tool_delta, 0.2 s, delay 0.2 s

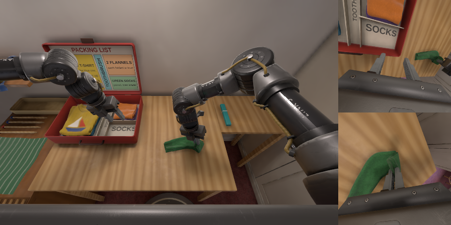R 141 631 302, 32 93 -15, 84 -36 -40, 5. L -241 499 358, 24 97 4, 97 -24 -1, 50. Base. Head 0 52. Camera 691, 0 79 62, 100 0 0

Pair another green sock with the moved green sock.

R499483506488502496495 L500500500 B500500500
